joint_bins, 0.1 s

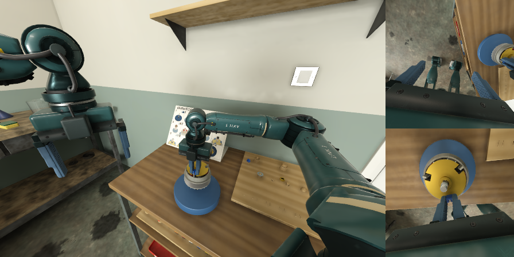R joints 96 56 -90 109 -85 93 104, 435 -244 163, 0 1 -100, -77 -64 -1, 13. L joints 122 17 -93 87 -59 97 -108, 416 24 332, 0 0 -100, 0 -100 0, 110. Torso joints 316. Base. Head -30 25. Camera 109 -46 517, 79 -45 -42, -50 -87 0

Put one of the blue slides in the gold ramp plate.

127 128 128 128 127 127 130 17 128 128 128 128 128 128 128 255 128 128 128 128 128 128
